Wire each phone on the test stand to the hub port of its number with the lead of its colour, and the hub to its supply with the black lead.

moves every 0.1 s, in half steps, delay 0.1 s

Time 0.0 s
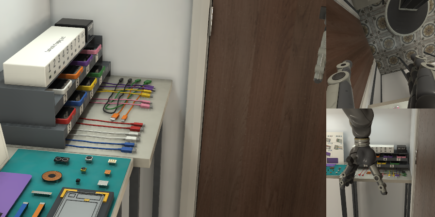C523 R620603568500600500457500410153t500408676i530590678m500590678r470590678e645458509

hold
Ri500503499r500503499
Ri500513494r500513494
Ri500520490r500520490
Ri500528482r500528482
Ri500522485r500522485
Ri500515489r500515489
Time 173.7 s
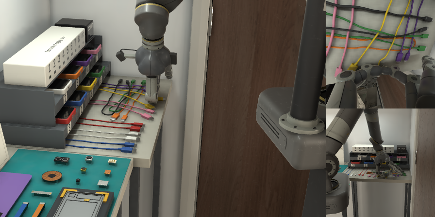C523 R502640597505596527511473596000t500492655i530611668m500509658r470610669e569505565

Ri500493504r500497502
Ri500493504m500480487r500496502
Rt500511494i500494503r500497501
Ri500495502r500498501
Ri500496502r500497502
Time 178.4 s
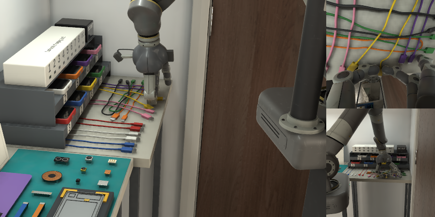C523 R502641597514598512510486599005t500485658i530601673m500513660r470601673e567511573

R500506500484502486500t500513492i500496502m500478486r500497502
R501508502489502490500
Rt500514491i500492504m500477485r500497501
R504512502
R503512501492500498500
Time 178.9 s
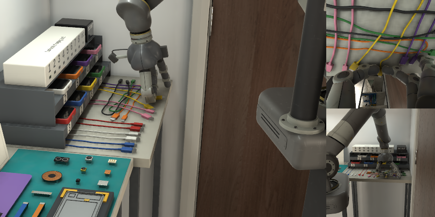C523 R501640596520598507511491599005t500485658i530603672m500513660r470597675e564514574

Rr500498501
hold
hold
hold
hold
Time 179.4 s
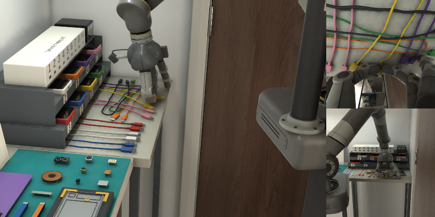C523 R501640596520598507511491599005t500485658i530603672m500513660r470595676e564514574

hold
hold
hold
hold
hold
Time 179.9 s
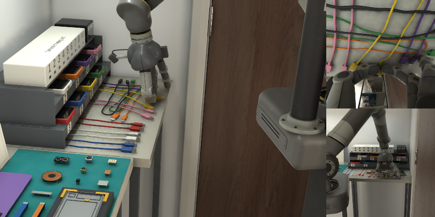C523 R501640596520598507511491599005t500485658i530603672m500513660r470595676e564514574

hold
hold
hold
hold
hold
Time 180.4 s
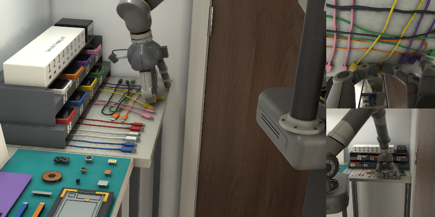C523 R501640596520598507511491599005t500485658i530603672m500513660r470595676e564514574

hold
hold
hold
hold
hold
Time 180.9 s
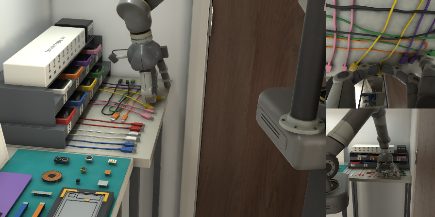C523 R501640596520598507511491599005t500485658i530603672m500513660r470595676e564514574

R503506501492500498500
R503500501493500497500
hold
R502504499494500499500
hold
hold
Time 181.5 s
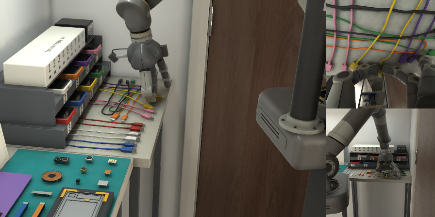C523 R501640597521598507510491599005t500485658i530601673m500513660r470595676e565514574

R502504499i500513492r500514492
hold
Ri500513492r500514492
Ri500513491r500513491
Ri500512490r500513491
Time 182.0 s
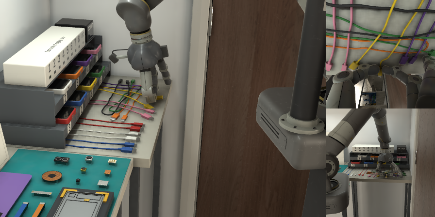C523 R502640597521598505510493599005t500485658i530616664m500513660r470611667e564514575

Ri500510491r500512491
Ri500505495r500508494
Rr500507494
hold
hold
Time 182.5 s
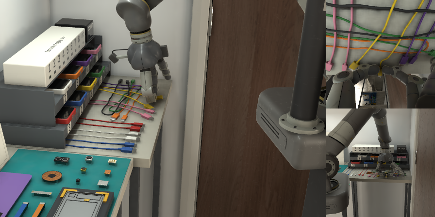C523 R502640597521598505510493599005t500485658i530625656m500513660r470625657e564514575

R500502500
R500504500
R501506502497500499500
hold
R502504499
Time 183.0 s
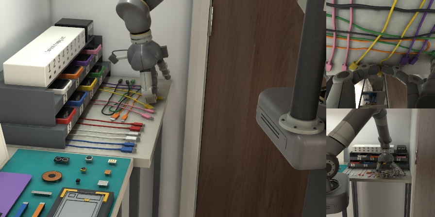C523 R502641597522598503510494599005t500485658i530625656m500513660r470626656e564515576

R502504499
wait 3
R501506502497500499500
R501508502
R501510502496502498500
R500512500496502498500
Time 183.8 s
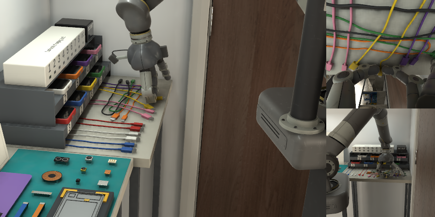C523 R502641597522598502510495599005t500485658i530625656m500513660r470626656e564516576

hold
R502510499497500499500i500497503
Ri500496505
hold
hold
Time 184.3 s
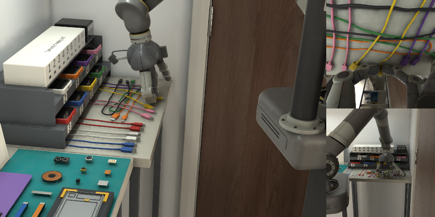C523 R502641597522597501511496599005t500485657i530626655m500513660r470626656e564516577

hold
hold
R502502499500498500500
R502496499501498502500
R502492499i500503497
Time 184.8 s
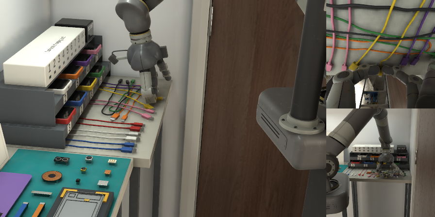C523 R502641597522598503511495599005t500485658i530624658m500513660r470626656e564515576

R502488499502498499500
R501478494504496488500i500504496
R500470486508488479500i500500499
R502474477517470482500i500499501
R506480472522452493500e502470454
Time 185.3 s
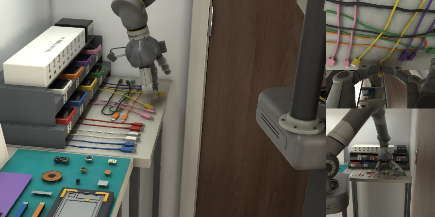C523 R502636595530595510503489599005t500485658i530626655m500513660r470626656e561513569

R504482476523444514500e540452463
R499484487520446532500
R495484492514450541500
R491484494508454542500
R492484498504458545500e578458474
